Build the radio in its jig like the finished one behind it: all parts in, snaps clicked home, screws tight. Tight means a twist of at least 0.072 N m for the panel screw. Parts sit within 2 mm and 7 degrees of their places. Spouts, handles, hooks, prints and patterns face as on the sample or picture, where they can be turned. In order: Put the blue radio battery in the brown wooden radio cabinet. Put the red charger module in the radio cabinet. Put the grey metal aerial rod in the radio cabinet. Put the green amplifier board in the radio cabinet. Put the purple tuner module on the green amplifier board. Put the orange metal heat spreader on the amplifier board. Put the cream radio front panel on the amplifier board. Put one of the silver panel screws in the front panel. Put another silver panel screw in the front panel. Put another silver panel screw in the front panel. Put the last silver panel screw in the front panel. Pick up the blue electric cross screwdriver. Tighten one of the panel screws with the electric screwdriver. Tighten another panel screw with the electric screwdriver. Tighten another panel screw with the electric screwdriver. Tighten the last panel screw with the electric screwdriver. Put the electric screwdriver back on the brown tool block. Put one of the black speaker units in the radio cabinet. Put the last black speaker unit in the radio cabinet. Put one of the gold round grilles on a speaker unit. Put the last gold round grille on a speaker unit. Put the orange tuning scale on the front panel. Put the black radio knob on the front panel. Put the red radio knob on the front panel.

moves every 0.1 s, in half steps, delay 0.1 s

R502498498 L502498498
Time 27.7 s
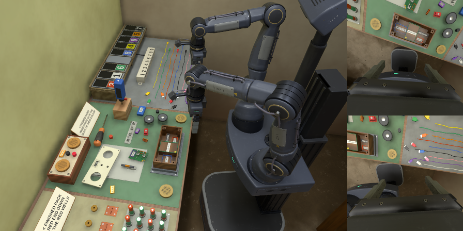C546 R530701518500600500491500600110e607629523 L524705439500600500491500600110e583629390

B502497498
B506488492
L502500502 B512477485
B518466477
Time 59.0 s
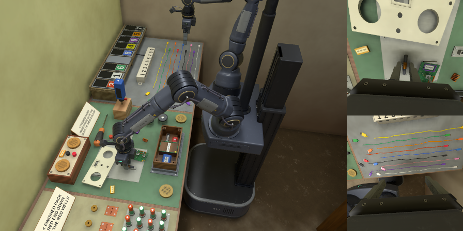C546 R523701595500600500517500599110e599629580 L453762421500600500521500598022e511652431

hold
hold
L502498500498500500478
hold
L502498500500500500500
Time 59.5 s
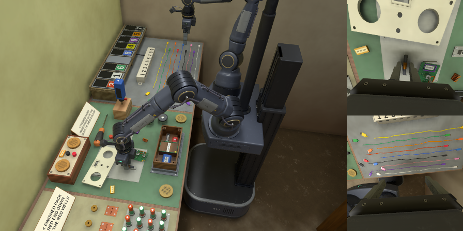C546 R523701595500600500517500599110e599629580 L453762421500600500521500598022e511652431

hold
hold
hold
hold
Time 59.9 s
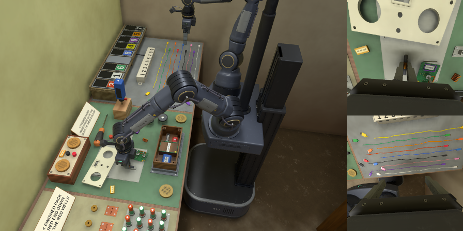C546 R523701595500600500517500599110e599629580 L453762421500600500521500598009e511652431

hold
L502496500
L502488500
L508474505500504500500
L515458513500514500500
L526454523500524500500
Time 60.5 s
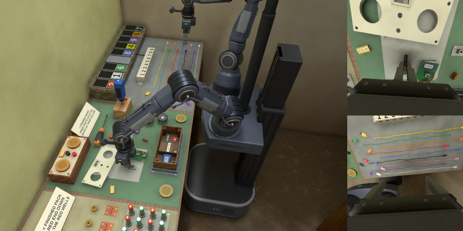C546 R523701595500600500517500599110e599629580 L454758422500600500523500597009e514649431

L537460532500534500500
L541468536500538500500
L541476536500538500500
L543480536500540498500
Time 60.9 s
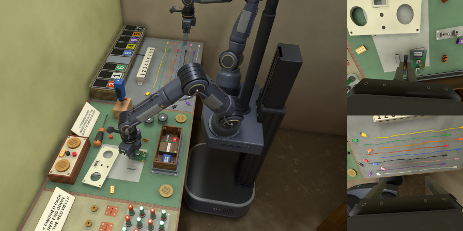C546 R523701595500600500517500599110e599629580 L461751428500600500546500589009e523642432

L543482536500540498500
L543484536500540500500
L543486536500538500500
L541488536500538500500
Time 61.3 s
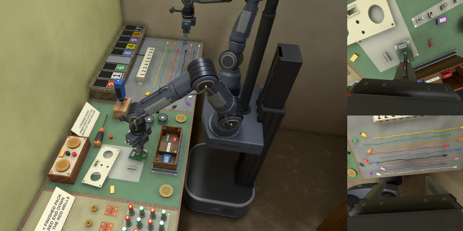C546 R523701595500600500517500599110e599629580 L470747436500600500570500571009e531638432

L541488538500540500500
L541490536500540500500
L543490536500538500500
L543492536500538500500
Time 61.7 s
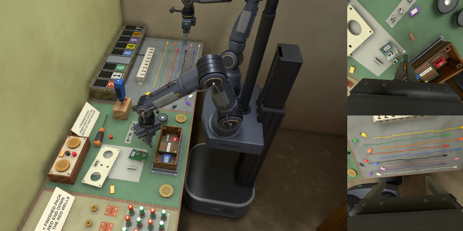C546 R523701595500600500517500599110e599629580 L478745444500600500588501548009e537635432

L541494536502538498500
L541496534500538498500
L543496536500538500500
L543496536500538500500
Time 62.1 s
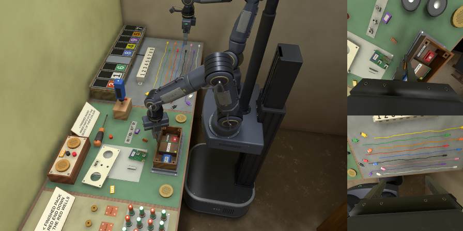C546 R523701595500600500517500599110e599629580 L486744451500600500597500524009e541633432

L541498536500540500500
L535502531500534500500
L532504527502528500500
L522504518502520500500
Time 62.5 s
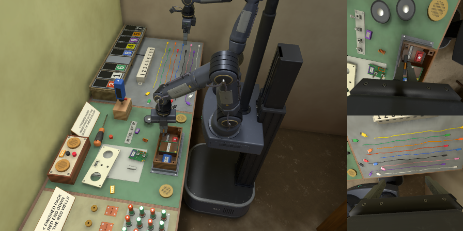C546 R523701595500600500517500599110e599629580 L494744458500600499600500496009e545632432

L515504511500512500500
L509504507500508500500
L504504502
hold
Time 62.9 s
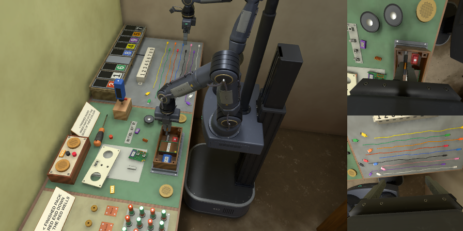C546 R523701595500600500517500599110e599629580 L497745461500600500599500485009e545632432

hold
L502500500
hold
hold
hold
L502498498
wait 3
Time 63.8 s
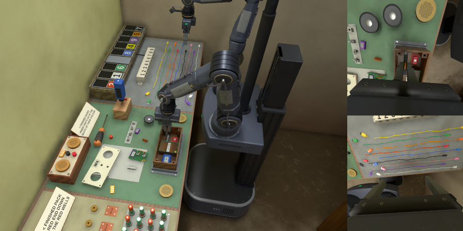C546 R523701595500600500517500599110e599629580 L498746461500600500599500485009e545632432

L502502500
L504510498502500500500
L504528498
L502546500
L502552500
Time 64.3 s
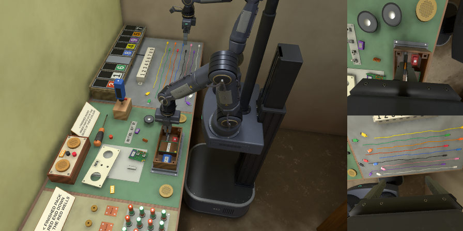C546 R523701595500600500517500599110e599629580 L498750461500600501599500485009e540633433

L502548500
L502536498500500500500
L502524500
L502516500
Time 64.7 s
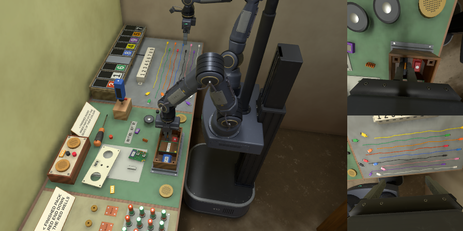C546 R523701595500600500517500599110e599629580 L498759461500600501599500485009e532636435

L502510500
L502506498
L500504498
hold
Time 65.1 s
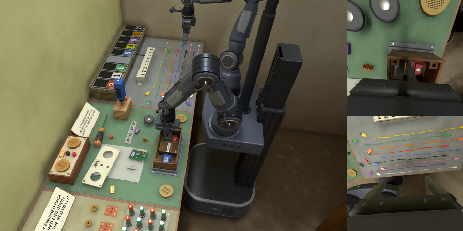C546 R523701595500600500517500599110e599629580 L498762461500600501599500485009e530637435

hold
L502498500
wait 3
L502500498500500500513
hold
hold
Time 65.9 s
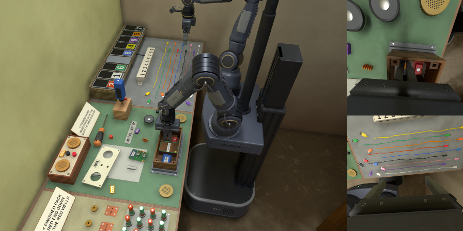C546 R523701595500600500517500599110e599629580 L498762461500600501599500485011e530637435

hold
L500498500
hold
L502490500
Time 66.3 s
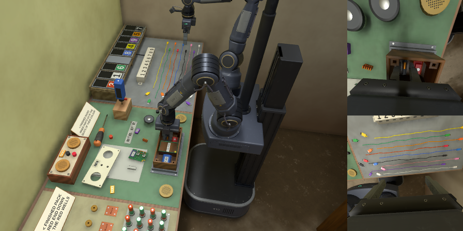C546 R523701595500600500517500599110e599629580 L498762461500600501599500485022e530637435

L502472500
L502450500
L502428500
L500424498500498500500
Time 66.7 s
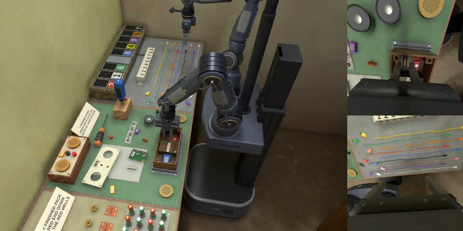C546 R523701595500600500517500599110e599629580 L498752461500600501599500485022e540633433

L493442493500490500500
L483466486500480500500
L476480482500470498500
L472486477500464498500
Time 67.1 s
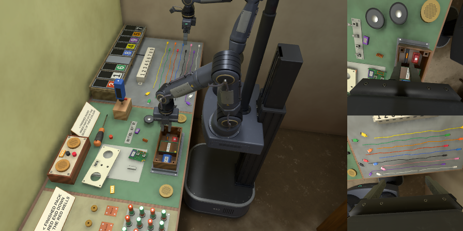C546 R523701595500600500517500599110e599629580 L495743459500600501600500495022e547632432

L470492477500464500500
L470494477500464500500
L470496477500462500500
L470498477498462500500
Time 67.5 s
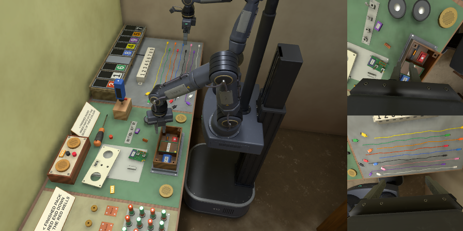C546 R523701595500600500517500599110e599629580 L488741454500600501597499523022e544632432

L470500477498464500500
L470502477500464502500
L470502477500464502500
L472502477500464500500
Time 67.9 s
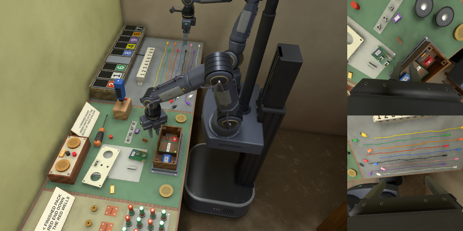C546 R523701595500600500517500599110e599629580 L481742449500600501586500551022e539634432

L472502477500464500500
L470504477500464500500
L470504477500464500500
L470506477498462500500
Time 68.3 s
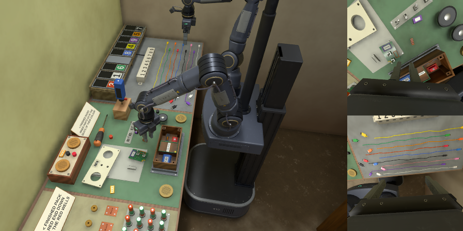C546 R523701595500600500517500599110e599629580 L475743445500600501571499570022e536635433

L472508477498462502500
L472508479500464502500
L472508477500466500500
L474510479500468500500
